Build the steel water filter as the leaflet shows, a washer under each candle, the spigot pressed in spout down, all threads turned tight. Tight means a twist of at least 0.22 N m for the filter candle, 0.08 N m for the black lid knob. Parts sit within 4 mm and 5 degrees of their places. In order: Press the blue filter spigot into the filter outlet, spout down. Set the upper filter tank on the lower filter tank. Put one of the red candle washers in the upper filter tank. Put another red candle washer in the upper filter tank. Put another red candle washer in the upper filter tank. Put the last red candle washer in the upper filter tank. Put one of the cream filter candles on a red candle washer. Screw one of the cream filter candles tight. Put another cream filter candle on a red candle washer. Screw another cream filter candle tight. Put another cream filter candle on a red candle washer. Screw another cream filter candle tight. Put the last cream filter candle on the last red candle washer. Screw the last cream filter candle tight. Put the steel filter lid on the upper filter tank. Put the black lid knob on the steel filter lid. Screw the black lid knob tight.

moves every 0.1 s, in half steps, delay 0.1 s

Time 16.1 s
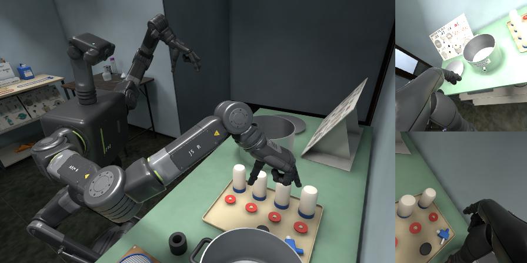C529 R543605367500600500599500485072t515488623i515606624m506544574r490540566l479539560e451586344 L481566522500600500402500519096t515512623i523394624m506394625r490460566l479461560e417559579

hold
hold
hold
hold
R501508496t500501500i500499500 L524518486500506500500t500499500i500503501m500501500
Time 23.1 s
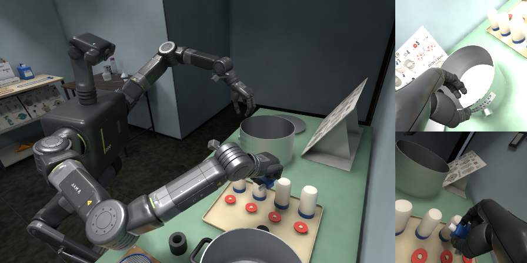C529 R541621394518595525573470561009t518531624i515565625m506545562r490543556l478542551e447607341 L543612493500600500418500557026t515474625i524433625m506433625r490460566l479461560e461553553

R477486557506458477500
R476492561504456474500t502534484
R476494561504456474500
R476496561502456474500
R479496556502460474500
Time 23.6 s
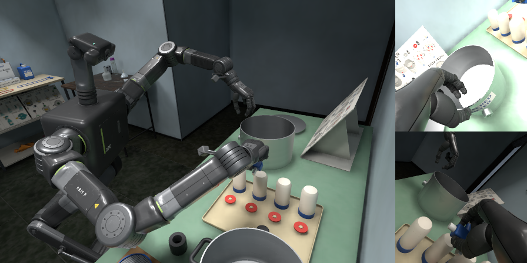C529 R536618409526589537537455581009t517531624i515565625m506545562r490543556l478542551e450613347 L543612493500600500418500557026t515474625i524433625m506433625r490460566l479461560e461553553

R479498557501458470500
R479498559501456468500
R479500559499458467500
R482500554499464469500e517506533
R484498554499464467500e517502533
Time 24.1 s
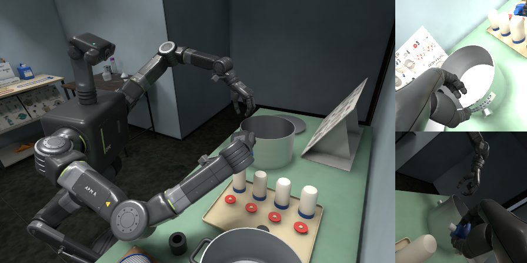C529 R532618425533581548494451587009t517531624i515565625m506545562r490543556l478542551e454618356 L543612493500600500418500557026t515474625i524433625m506433625r490460566l479461560e461553553

R483498558498460463500
R483498556496462463500
R484498550497466467500t501534484
R484498552495466465500
R485500556494464459500
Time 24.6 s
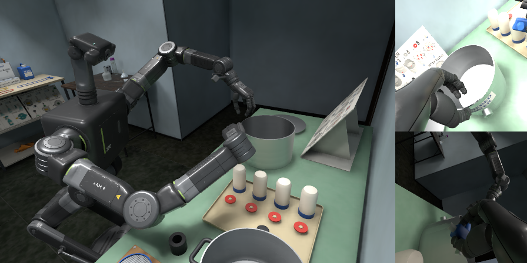C529 R529618439540572557454461580009t516531624i515565625m506545562r490543556l478542551e459618365 L543612494500600500418500557026t515474625i524433625m506433625r490460566l479461560e461553553

R486498554494466459500
R489500547495472465500
R488500549494472463500
R488500555491470456500
R488498555491470454500
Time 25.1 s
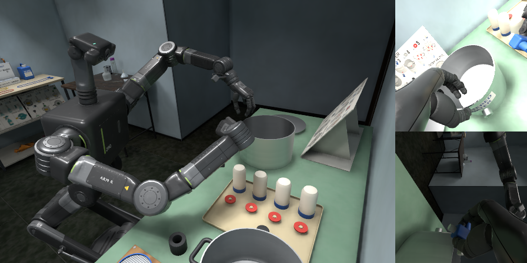C529 R526618453545560566425487564009t515531624i516565625m506545562r490543556l478542551e462616375 L543612493500600500418500557026t515474625i524433625m506433625r490460566l479461560e461553553

R491498547492476458500e510486526
R491500545492476458500e509486524
R492498551491474454500e510486528
R492498551491476454500e510488530
R493498545490480458500
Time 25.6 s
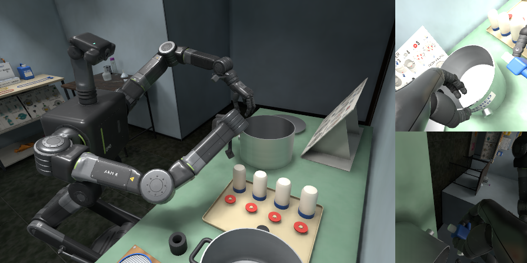C529 R525618466550547573414523545009t514531623i516565625m506545562r490543556l478542551e465613381 L543612493500600500418500557026t515474625i524433625m506433625r490460566l479461560e461553553

R493500545489482456500
R494504550489482452500
R496504550489482452500
R497506544489484456500e507480509
R498512542489486454500t505534485i506466484e506476503
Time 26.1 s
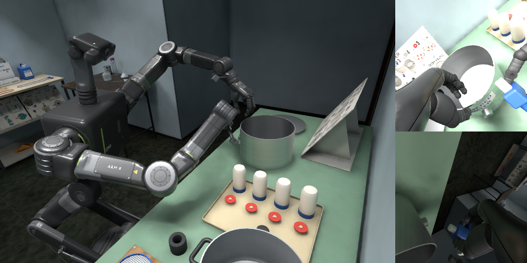C529 R525618479554533577424559528009t514531623i516565625m506545562r490543556l478542551e466611386 L543612494500600500418500557026t515474625i524433625m506433625r490460566l479461560e461553553

R497524546488486450500e506476501
R499530546488488450500e506476503
R500536542489490454500e506472503
R502542543487492451500e507464507 L498502500
R503552547486494445500e507464519 L498508500
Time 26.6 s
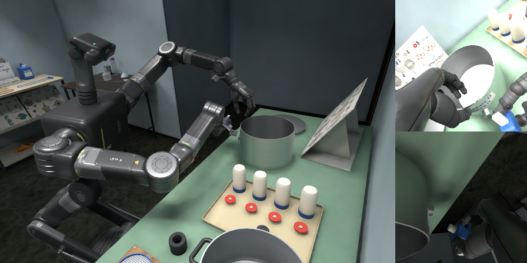C529 R525625491557518580454588513009t514531624i515565625m506545562r490543556l478542551e468604387 L543612493500600500418500557026t515474625i524433625m506433625r490460566l479461560e461553553

R503554547486494447500e504482529 L498508500
R502548541487494451500
R501546533490496460500e497528534 L498498498
R502546529491498464500e495540534
R501532520495500477500e496530526
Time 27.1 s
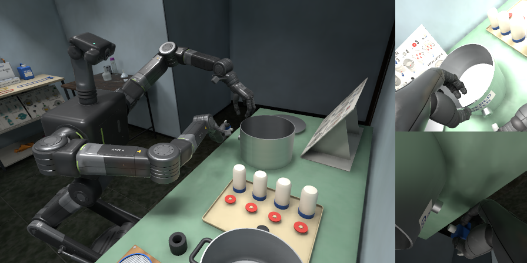C529 R526638502557503582493600501009t514531624i515565625m506545562r490543556l478542551e468605394 L543613494500600500418500557026t515474625i524433625m506433625r490460566l479461560e461553553

R499514508
hold
hold
hold
hold
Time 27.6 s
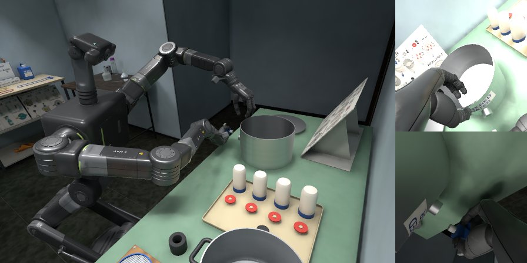C529 R527641504557500582500600500009t514531624i515565625m506545562r490543556l478542551e467607395 L543613493500600500418500557026t515474625i524433625m506433625r490460566l479461560e461553553

Rt506534484i506467484
R498498498
L498498498
hold
hold
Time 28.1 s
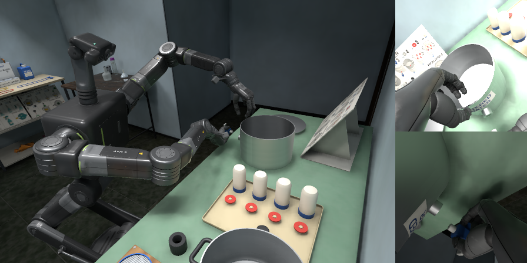C529 R527641504557500582500600500009t515531624i515565625m506545562r490543556l478542551e467607395 L544614494500600500418500557026t515474625i524433625m506433625r490460566l479461560e462553553

hold
R503502494 L496522499
R507506491 L496546499500500498500
R510510489 L496556499
R510508489498498500500 L496546497t500497500i500502500m500503500
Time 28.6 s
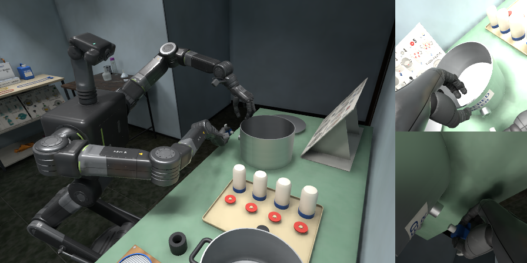C529 R528642503557500582500600500009t515531624i515565625m506545562r490543556l478542551e467608395 L543620494500600500418500557026t515474625i524433625m506433625r490460566l479461560e463555553

R510508489 L496536497t500494500i500504500m500505500
R510506489 L496528499i500504500m500505500
R507508491 L496516499t500495500i500505500m500505500
R507508491 L498504498t500495500i500505500m500505500
R505504493 L498498498t500495500i500505500m500505500
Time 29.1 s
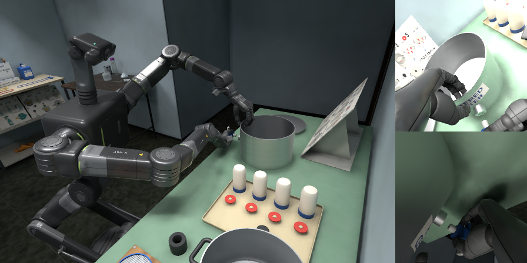C529 R531645500557501582500600499009t515531624i515565625m506545562r490543556l478542551e467608395 L543627494500600500418500557013t515467625i524438625m506440626r490460566l479461560e464557553

Lt500495500i500505500m500505500
Lt500495500i500505500m500505500
R496496499500500502500 Lt500495500i500505500m501505500
Lt500495500i500505500m500501499
Lt500493498i499503499m500504498l500500499
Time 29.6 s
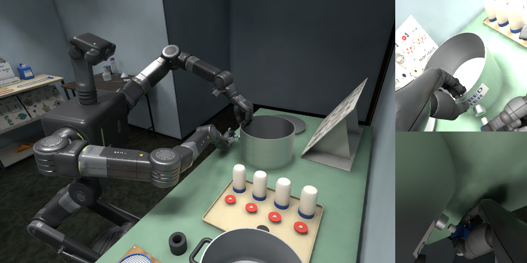C529 R531646500557502582499600499009t515531624i515565625m506545562r490543556l478542551e467608395 L544627493501600500418501557001t515461625i524445626m507445626r490460566l479461560e464557553

Lt502479491i497509496m499511494r500499498l500500498
Lt504467482i496515492m499517490r500500497l500500497
Lt505464479i496518491m498519489r500500497
R501498496 Lr500500497l501500497
R505498495500498498500 Lt505465480r500500497
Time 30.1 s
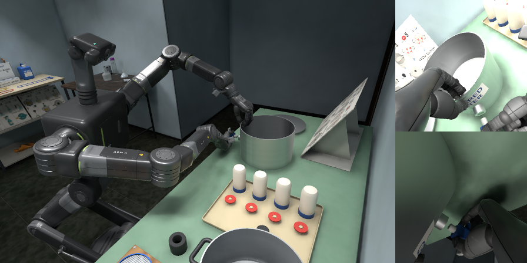C529 R531645500557502582499600499009t515531624i515565625m506545562r490543556l478542551e467608395 L543628493500600500418500557000t515458624i522446625m505446625r490460563l479461557e464557553

R507498493 Lr500500497l501499498
R509496491 Lm498519489r500500497l500500498
R507496491
R507496491502500500500 Lr500499497l500500498
R505498493
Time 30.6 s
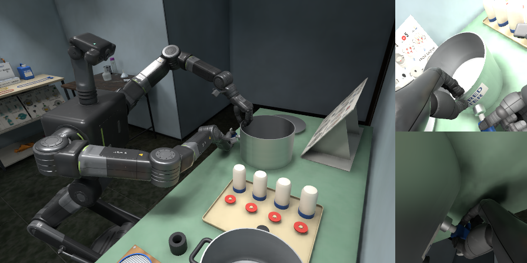C529 R534645499556501583499600499009t515531624i515565625m506545562r490543556l478542551e467608394 L543628494501600500418500557000t515458624i520447625m507446625r491460559l479461553e464557553

R507498493
R507498493 Lr499499499l500499499
R507496491
R505496493
R505496493 Lr500499499l500499499
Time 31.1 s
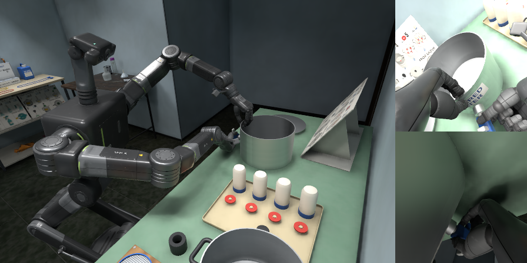C529 R536645497556501583499600500009t515531624i515565625m506545562r490543556l478542551e467608394 L543628494501600500418500557000t515458624i520447625m507446625r490459557l479459552e464557553

hold
hold
R503498494
R507498491 L496496499
R512498488
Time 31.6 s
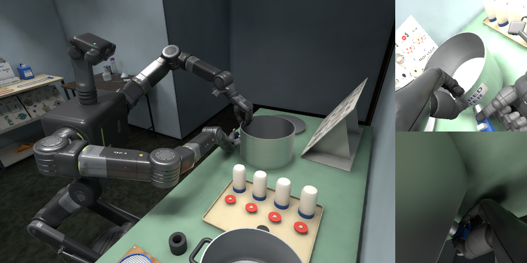C529 R537645497556501583499600500009t515531624i515565625m506545562r490543556l478542551e467608394 L544628494501600500418501557000t515458624i520446625m507446625r490458556l478458551e464557553

R512498486 L494496501t504466481m498520488r500499500
R515498484e503480505 L492496501
R517498482e507460507 L490498502
R517496482e509446509 L490498502
R517496480e506446511 Lt504469483i499521491m499522487
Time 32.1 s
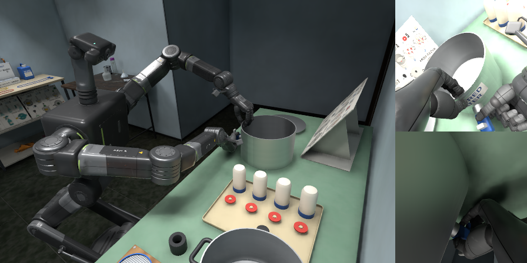C529 R538646496555501584499600500009t512531623i515565625m506545562r490543556l478542551e468601395 L544628493501600499418501557000t514456623i520444625m506444626r490457556l478458551e464557553

R517496480e503464509 L488498502
hold
Rt508534485 Li496520491m499524486
hold
Li495517492
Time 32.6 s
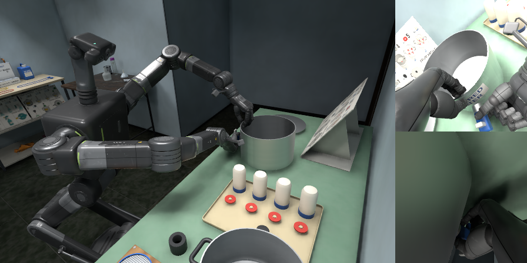C529 R539646495555501584499600500009t511531623i515565625m506545562r490543556l478542551e469597396 L544627493502600499418502557000t514456623i527445626m506443626r490457556l478458551e464557553

R506496487 Li493515493
R497496491 L491500503
R490496497e500504498 L493498503t506470483i493517492
R488496500e500510498 L496498501
R485498504e498514500 L496498499i495520491
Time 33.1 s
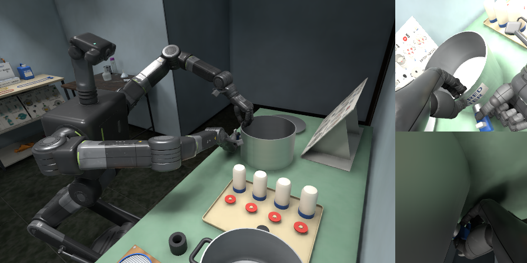C529 R538646496556501583499600500009t513531624i515565625m506545562r490543556l478542551e469597396 L544627493501600499418501557000t514456623i523444626m506444626r490457556l478458551e464557553

R480498509e498510502 L498498498i497521490
R480496509e499510504
R485498508 Lt506466481i500518491m499520488
Li497513494m499518489
Rt503534484
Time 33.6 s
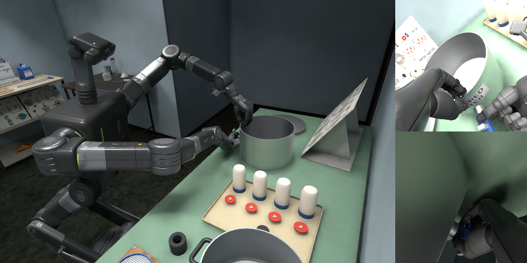C529 R537646496557501582500600499009t515531624i516565625m506545562r490543556l478542551e468598395 L543627493500600500418500557000t515460624i523448624m506448625r490457556l478458551e464557553

hold
R496498499500500500500 L498498498
Li495511495
R496498499
Lt505464480i496513494m498518488
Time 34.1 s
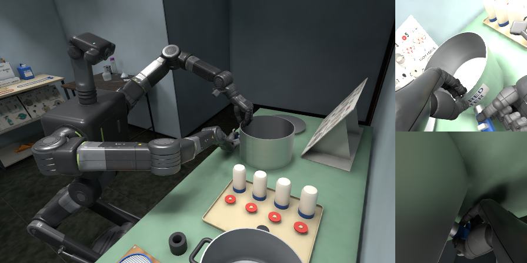C529 R537645496557501582500600499009t514531624i516565625m506545562r490543556l478542551e468598395 L543627493500600500418500557000t515459624i523448625m506447625r490457556l478458551e464557553

Li497515493
R498498498 L498498498
hold
hold
Rt503534484 Li499516492m498519488
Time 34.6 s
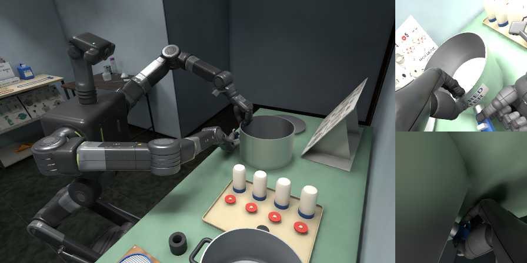C529 R537646496557501583500600500009t514531624i515565625m506545562r490543556l478542551e468598395 L543627493501600500418500557000t514459624i520448625m507447625r490457556l478458551e464557553

hold
R496498501t501520493i503480493 Lt503479491i499509496m499511494
R491498505t500502500i500498500 L500498498t500498500i499501500m500501500
R489496508500498500500t500499500i500501500e499510504 Lt500501500i498499500m501499500
R489496506t500499500i500502500e500512502 L500498498t500501500i499498500m500498500
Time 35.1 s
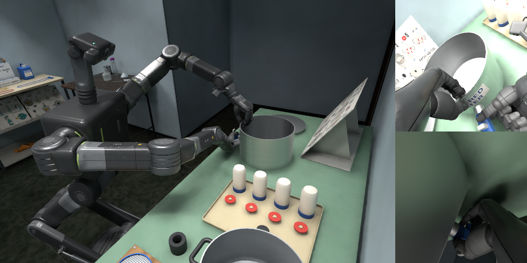C529 R537646496557501582500600499011t514529624i515566625m506545562r490543556l478542551e468599395 L544627493501600500418501557000t514462625i521447625m506447626r490457556l478458551e464557553

Rt499499500i500502500 Lt500500499i499497500m500497500
Rt500498500i500502500 Lt500501499i499497500m500497500
Rt500490500i500508500m500499504r500499502l500499501 Lt500506499i500491500m500492499r500501502l500501501
Rt501487500i500510500m500499506r500498506l501497503 Lt501513499i502488500m500487499r500502506l501502505
Rt501490500m500500507r500499504l500498504 Lt501512500i502488501m500488500r500501505l500501504
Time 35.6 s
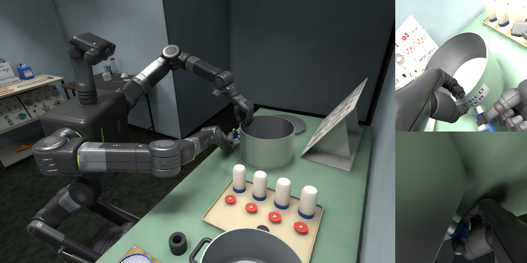C529 R536646497556501583499600499021t514523624i515573625m506544564r490542557l478541551e468600395 L544627493501600500418500557011t514467624i520440625m507440625r490458557l478459552e464557553

Rt501497500i500503500m500500506r500497504l501498504 Lt500507501i503493501r500501503l500501503
Rt500501500i500499500m500500505r500498504l501499505 Lr500500502l500500502
Rt500502500i500497500m500499504
Rl500501503 Lr500500502l500500502
Rm500500501r500500502l500500501e498510502 Lr500500502
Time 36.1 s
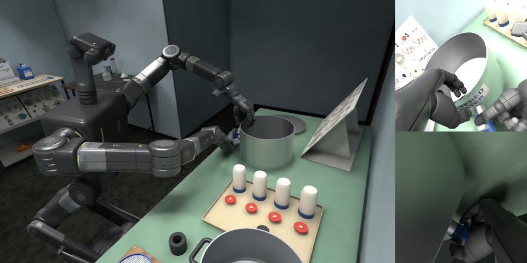C529 R536646497556501583499600499027t515518624i515576625m506543573r490539564l479539558e468600395 L544627493501600500418500557031t515476625i523431626m507430625r490459563l478460557e464557553

Rl500500501 Lr500500502l500500502
Rr500501501e498518502 Lr500500502
R495498495r500501501 L496490497l501500501
R488498488 L498476498r500501501l501500501
R477494476 L496456497
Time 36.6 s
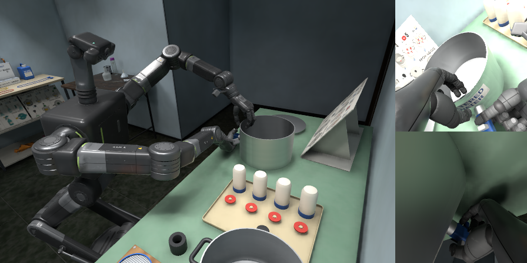C529 R535646497556501583499600499026t515518624i515575625m506543574r490540566l479539559e468602393 L544627493500600500418500557030t515476625i523431626m507430625r490459565l479460559e464556553

R465490464 L494442501
R453476460 L484436512500496500500
R449452464 L467444527500492500500
R449428474 L446460548500486500500
R452410481 L425480567500482500500
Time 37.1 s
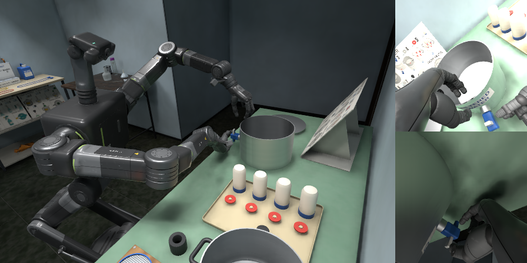C529 R526639489556501583499600500026t515518624i515575625m506543574r490540566l479539559e467598380 L540614497501600500416501554030t515476625i523431626m507430625r490460566l479460559e456552558

R460402486 L413492580500478500500
R471396491 L406498585502478502500
R483406495 L408498585502478502500
R492426497 L411500581502478502500
R498448498 L415500576502478502500
